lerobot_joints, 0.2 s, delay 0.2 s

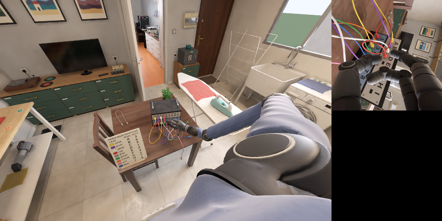R joints 38 72 -99 103 42 -6 55, 700 -460 917, 91 31 -28, 20 27 94, 0, tips 0 -24 170, 15 18 178, -15 -25 119. Torso joints 918. Base. Camera 123 -55 1738, 61 -39 -69, -54 -84 0
{"j1.pos": 38.3, "j2.pos": 72.1, "j3.pos": -99.2, "j4.pos": 102.8, "j5.pos": 42.3, "j6.pos": -6.4, "j7.pos": 54.6, "grip.pos": 0, "thumb_x.pos": 0.0, "thumb_y.pos": -24.5, "thumb_z.pos": 169.6, "index_x.pos": 15.2, "index_y.pos": 18.4, "index_z.pos": 177.5, "middle_x.pos": -15.2, "middle_y.pos": -25.3, "middle_z.pos": 118.8, "t1.pos": 917.6, "forward.pos": 0.0, "left.pos": 0.0, "turn_left.pos": 0.0}

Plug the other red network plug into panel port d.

{"j1.pos": 36.0, "j2.pos": 70.7, "j3.pos": -94.7, "j4.pos": 104.1, "j5.pos": 37.0, "j6.pos": -13.7, "j7.pos": 98.5, "grip.pos": 0, "thumb_x.pos": 0.0, "thumb_y.pos": -24.3, "thumb_z.pos": 169.5, "index_x.pos": 15.2, "index_y.pos": 19.0, "index_z.pos": 177.3, "middle_x.pos": -15.2, "middle_y.pos": -25.3, "middle_z.pos": 118.6, "t1.pos": 918.2, "forward.pos": 0.0, "left.pos": 0.0, "turn_left.pos": 0.0}
